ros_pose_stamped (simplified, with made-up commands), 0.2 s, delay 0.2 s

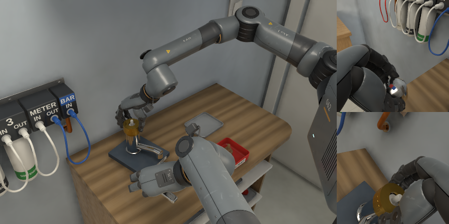R 666 -157 136, 0 0 -100, 97 -25 0, 48, tips 17 16 124, 27 81 125, 6 81 125, -15 73 121. L 557 97 183, 30 -50 -81, -85 -53 1, 32, tips 16 -22 123, 26 -71 124, 6 -70 125, -14 -43 57. Base. Camera 435 595 796, 11 -78 -61, -99 -16 2
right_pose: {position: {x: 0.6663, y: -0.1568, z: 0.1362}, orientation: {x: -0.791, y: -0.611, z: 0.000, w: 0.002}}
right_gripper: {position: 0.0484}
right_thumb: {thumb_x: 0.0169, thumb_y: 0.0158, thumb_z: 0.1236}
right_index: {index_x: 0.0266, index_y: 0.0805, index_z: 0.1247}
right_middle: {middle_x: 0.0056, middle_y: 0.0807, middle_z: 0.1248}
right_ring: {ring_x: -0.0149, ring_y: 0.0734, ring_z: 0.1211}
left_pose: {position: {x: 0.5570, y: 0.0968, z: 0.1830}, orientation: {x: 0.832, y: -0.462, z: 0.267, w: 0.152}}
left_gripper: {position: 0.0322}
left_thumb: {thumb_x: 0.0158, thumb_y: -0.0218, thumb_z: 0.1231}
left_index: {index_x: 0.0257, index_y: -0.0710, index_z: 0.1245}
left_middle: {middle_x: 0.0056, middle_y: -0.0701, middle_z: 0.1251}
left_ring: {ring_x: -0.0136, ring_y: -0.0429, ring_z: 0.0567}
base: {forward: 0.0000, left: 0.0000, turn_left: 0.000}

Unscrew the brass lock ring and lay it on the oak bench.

right_pose: {position: {x: 0.6661, y: -0.1575, z: 0.1543}, orientation: {x: -0.792, y: -0.611, z: -0.001, w: 0.003}}
right_gripper: {position: 0.0334}
right_thumb: {thumb_x: 0.0220, thumb_y: 0.0523, thumb_z: 0.1126}
right_index: {index_x: 0.0246, index_y: 0.0547, index_z: 0.1191}
right_middle: {middle_x: 0.0056, middle_y: 0.0659, middle_z: 0.1217}
right_ring: {ring_x: -0.0153, ring_y: 0.0732, ring_z: 0.1211}
left_pose: {position: {x: 0.5566, y: 0.0965, z: 0.1835}, orientation: {x: 0.832, y: -0.462, z: 0.267, w: 0.152}}
left_gripper: {position: 0.0173}
left_thumb: {thumb_x: 0.0218, thumb_y: -0.0666, thumb_z: 0.1033}
left_index: {index_x: 0.0237, index_y: -0.0450, index_z: 0.1155}
left_middle: {middle_x: 0.0056, middle_y: -0.0472, middle_z: 0.1154}
left_ring: {ring_x: -0.0135, ring_y: -0.0430, ring_z: 0.0567}
base: {forward: -0.0001, left: 0.0000, turn_left: 0.000}
